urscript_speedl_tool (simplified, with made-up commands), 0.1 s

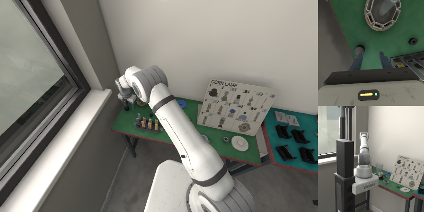R -202 739 554, 0 100 0, 93 0 -37, 51. Base. Camera 1547, 0 80 60, 100 0 0

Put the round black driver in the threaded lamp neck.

speedl(in_tool([0.000, -0.007, 0.012, 0.00, 0.00, 0.00]), a=5)
rq_move(136)
set_base([0.000, 0.000, 0.00])
